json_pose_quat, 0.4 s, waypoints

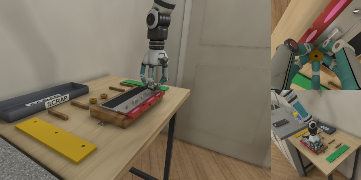R 435 -341 64, 0 0 -100, 84 -55 0, 23, tips 0 -20 146, 19 -6 145, 11 17 146, -11 15 145, -18 -6 145. Base. Camera 396 293 258, 17 -93 -32, -98 -19 3
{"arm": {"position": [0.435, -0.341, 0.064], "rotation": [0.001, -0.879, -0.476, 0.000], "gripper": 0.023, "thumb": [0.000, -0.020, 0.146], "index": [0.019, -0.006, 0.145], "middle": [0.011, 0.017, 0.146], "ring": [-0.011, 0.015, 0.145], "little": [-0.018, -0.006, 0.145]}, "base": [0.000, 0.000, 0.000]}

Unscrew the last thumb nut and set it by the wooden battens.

{"arm": {"position": [0.436, -0.341, 0.064], "rotation": [0.002, -0.602, -0.799, 0.000], "gripper": 0.009, "thumb": [0.000, -0.009, 0.140], "index": [0.004, -0.003, 0.137], "middle": [0.005, 0.002, 0.138], "ring": [-0.002, 0.003, 0.137], "little": [-0.005, 0.002, 0.137]}, "base": [-0.001, 0.000, 0.000]}
